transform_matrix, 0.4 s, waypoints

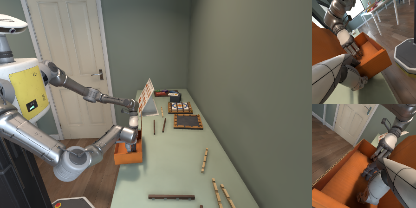R 546 99 799, 0 0 -100, 3 100 0, 48, tips 13 19 134, 25 85 136, 6 82 136, -11 84 131. L 555 281 808, -1 0 -100, -5 100 0, 4, tips 20 -55 129, 24 -74 135, 6 -75 134, -11 -76 131. Base. Camera 651 -824 1524, 7 92 -39, 100 -9 -2
right matrix: -1.000 0.029 -0.003 0.546 0.029 1.000 0.000 0.099 0.002 -0.001 -1.000 0.799; gripper: 0.048; thumb: 0.013 0.019 0.134; index: 0.025 0.085 0.136; middle: 0.006 0.082 0.136; ring: -0.011 0.084 0.131
left matrix: -0.999 -0.046 -0.006 0.555 -0.046 0.999 -0.003 0.281 0.006 -0.002 -1.000 0.808; gripper: 0.004; thumb: 0.020 -0.055 0.129; index: 0.024 -0.074 0.135; middle: 0.006 -0.075 0.134; ring: -0.011 -0.076 0.131
base: 0.000 0.000 0.000

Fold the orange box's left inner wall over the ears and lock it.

right matrix: -1.000 0.031 -0.005 0.524 0.031 0.999 -0.007 0.099 0.004 -0.007 -1.000 0.862; gripper: 0.047; thumb: 0.014 0.019 0.134; index: 0.025 0.083 0.135; middle: 0.006 0.083 0.135
left matrix: -0.999 -0.050 -0.004 0.556 -0.049 0.999 -0.002 0.282 0.004 -0.001 -1.000 0.810; gripper: 0.000; thumb: 0.020 -0.079 0.115; index: 0.022 -0.053 0.128; middle: 0.006 -0.066 0.131; ring: -0.012 -0.071 0.130
